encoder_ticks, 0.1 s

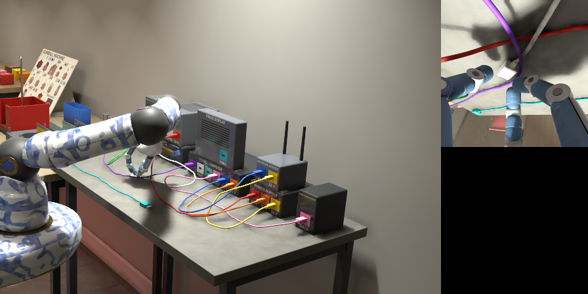R joints 45 71 87 102 -47 69 -154, 480 156 35, -17 43 -89, -92 -40 -1, 17, tips 0 -36 147, 6 3 145, -7 3 146. Torso joints 415. Base. Camera -425 -1419 653, 59 75 -28, 80 -60 6
2556,2856,3039,3205,1508,2837,294,17,0,-36,147,6,3,145,-7,3,146,415,0,0,2048

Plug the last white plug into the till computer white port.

2548,2854,3037,3205,1508,2834,299,14,0,-35,146,3,2,144,-4,2,144,415,0,0,2048
